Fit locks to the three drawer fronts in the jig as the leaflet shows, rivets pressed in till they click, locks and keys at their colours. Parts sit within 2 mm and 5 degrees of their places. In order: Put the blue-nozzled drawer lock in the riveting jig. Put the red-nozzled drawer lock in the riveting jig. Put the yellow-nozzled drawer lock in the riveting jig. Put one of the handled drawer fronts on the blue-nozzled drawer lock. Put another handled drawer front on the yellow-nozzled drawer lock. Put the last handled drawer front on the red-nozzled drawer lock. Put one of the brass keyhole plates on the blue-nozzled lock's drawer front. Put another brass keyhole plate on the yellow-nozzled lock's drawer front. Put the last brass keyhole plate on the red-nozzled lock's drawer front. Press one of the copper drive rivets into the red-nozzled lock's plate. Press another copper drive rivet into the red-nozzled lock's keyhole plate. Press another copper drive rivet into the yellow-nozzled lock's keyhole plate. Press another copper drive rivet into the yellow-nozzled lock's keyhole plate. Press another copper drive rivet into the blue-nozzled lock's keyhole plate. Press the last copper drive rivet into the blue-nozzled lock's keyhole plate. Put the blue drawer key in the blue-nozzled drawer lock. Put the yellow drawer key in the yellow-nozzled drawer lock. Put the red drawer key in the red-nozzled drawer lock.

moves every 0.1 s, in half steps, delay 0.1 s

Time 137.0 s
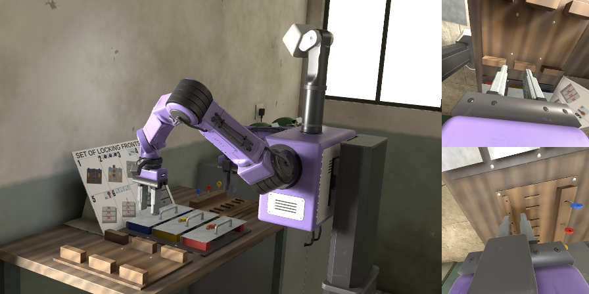C511 R515642773499600500414500551022e596588786 L450630653500600500415500552035e480538583

R608504626
R595542611
R577582589
R548600557
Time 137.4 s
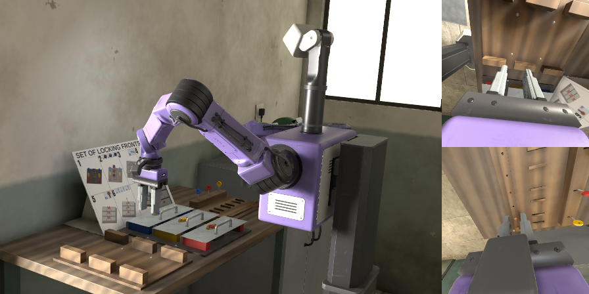C511 R532645793500600500414500551022e614585783 L450630653500600500415500552035e480538583

R525594530
R510572512
R504548502
R500528500
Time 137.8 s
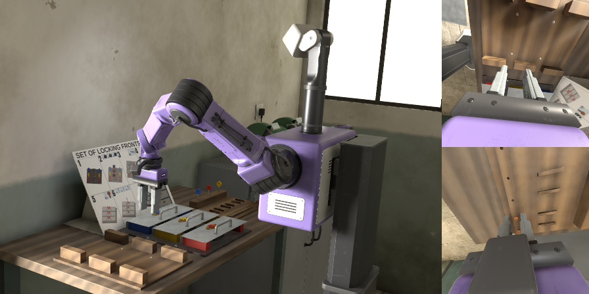C511 R537660798501600500414501551022e617586782 L450630653500600500415500552035e480538583

R500516500
hold
R498504499
hold
